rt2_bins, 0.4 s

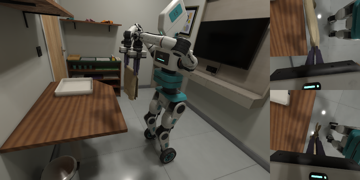R 429 -109 327, 1 0 -100, -100 0 -1, 8. L 430 102 328, 0 0 -100, -100 0 0, 7. Base. Camera 818 920 611, -39 -82 -42, -91 40 7

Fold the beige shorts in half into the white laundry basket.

0 128 128 128 128 128 127 245 128 128 128 128 128 128 246 128 128 96
